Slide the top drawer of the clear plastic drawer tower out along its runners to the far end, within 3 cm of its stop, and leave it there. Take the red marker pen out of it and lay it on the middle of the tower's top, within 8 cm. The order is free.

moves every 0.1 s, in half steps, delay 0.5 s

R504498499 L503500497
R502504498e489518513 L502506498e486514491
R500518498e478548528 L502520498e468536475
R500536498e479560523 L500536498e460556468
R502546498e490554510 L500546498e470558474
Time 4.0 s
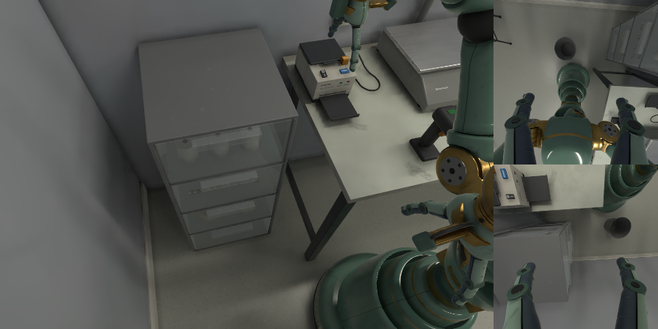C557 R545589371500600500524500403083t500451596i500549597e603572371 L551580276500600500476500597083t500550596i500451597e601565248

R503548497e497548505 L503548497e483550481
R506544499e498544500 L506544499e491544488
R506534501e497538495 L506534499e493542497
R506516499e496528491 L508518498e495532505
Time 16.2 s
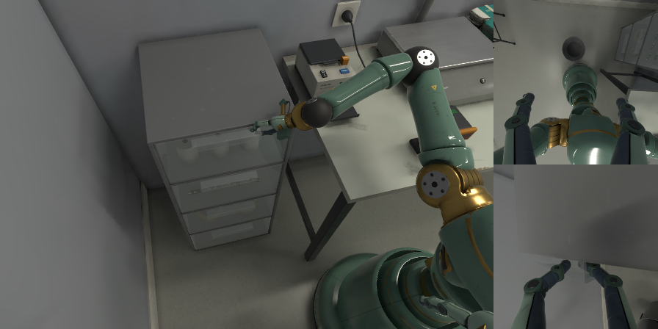C557 R510656377424563519565574516004t500491596i500505596e600615392 L557595254500600500476500597083t500550596i500451597e603584223

Ri500485492
R503500495
R506500488
R507500478t500511495i500487493
R511498465
R515500449t500509496i500489494
R520500434i500490495e476524503
R523500421t500508497e464536504
R525500410i500491495e451542501
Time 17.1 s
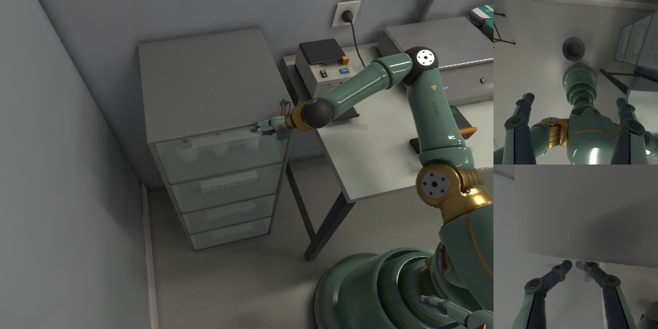C557 R510656375424562519565574516003t500491597i500505597e599615392 L557595254500600500476500597083t500550596i500451597e603584223

R526498408e445506484
R528498406500500500500e444450459
R528498399t500507497e439420438
R530500395
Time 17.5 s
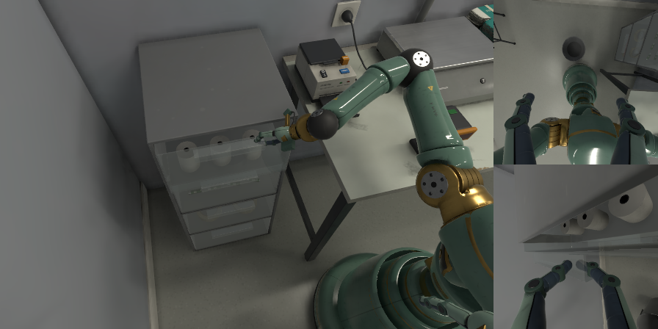C557 R513656362424562519565574516003t500491596i500505597e595619392 L557595254500600500476500597083t500550596i500451597e603584223

R530500397
R528500399t500506498
R526500406t500508497i500488494e442470417
R524500417t500509496i500487493e444498433
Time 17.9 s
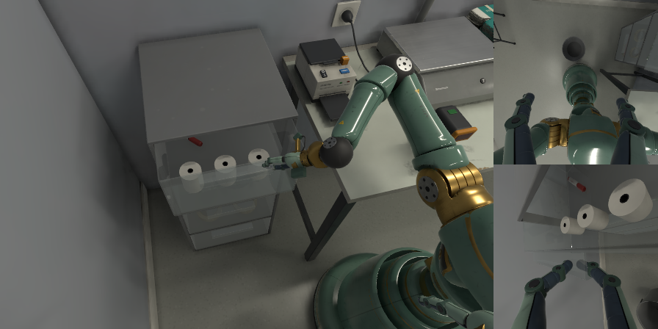C557 R517656345424562520565574516003t500492596i500506597e583612385 L557595254500600500476500597083t500550596i500451597e603584223

R521500430e452508443
R517500441i500489494e460510452
R514500452e468510460
R511500465e477508470
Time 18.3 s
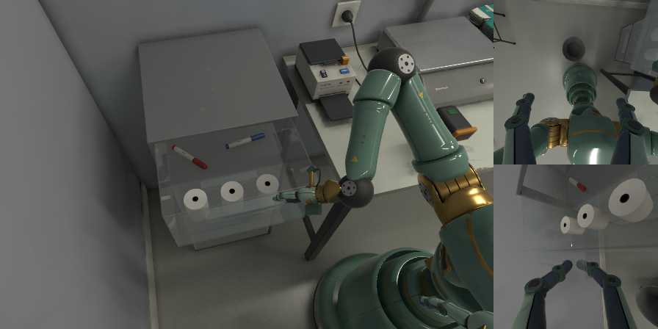C557 R524656320424562519565574516003t500491596i500505597e570599366 L557595254500600500476500597083t500550596i500451597e603584223

R507500476e483508479
R504500483i500488493e485510487
R504500489e488510492
hold
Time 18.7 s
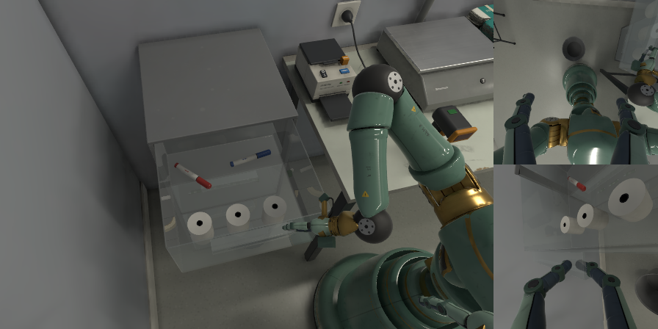C557 R527656308424562519565574516003t500491596i500505596e562601355 L557595254500600500476500597083t500550596i500451597e603584223

Rt500511496i500487493
Rt500511495i500486492
hold
R502498500t500506498i500492496
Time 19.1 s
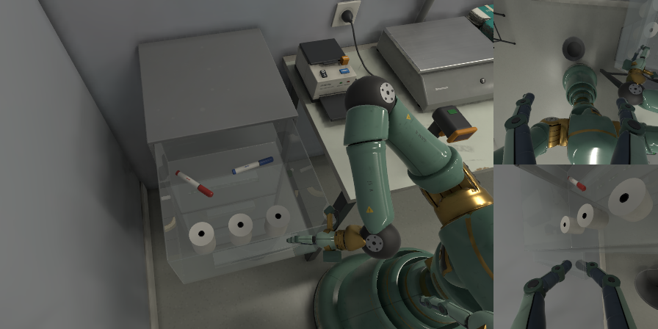C557 R528656303424562519565574516003t500491596i500505596e559602352 L557595254500600500476500597083t500550596i500451597e603584223

Rt500501500i500499500e495508503
R504498501t500498500i500502500
R509498502t500496500i500504500e493512506
R515498503t500491500i500512500e495512505
R523496501t500479499i500523500e498504500
R528484496t500484500i500521500
